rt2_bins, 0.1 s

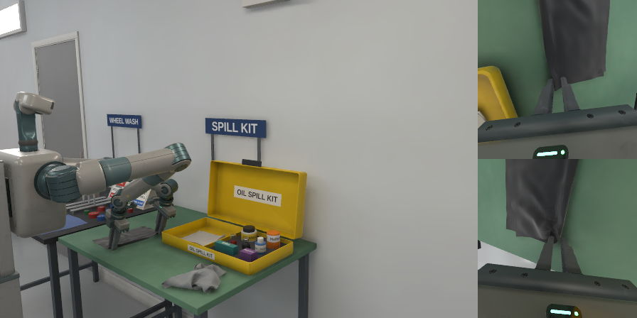R 391 41 19, 0 38 -93, 0 -93 -38, 18. L 652 41 21, 0 38 -93, 0 93 38, 18. Base. Camera -503 -1559 697, 73 66 -16, 67 -74 -1

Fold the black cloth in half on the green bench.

0 129 126 131 128 128 128 219 128 127 131 128 128 128 218 128 128 128
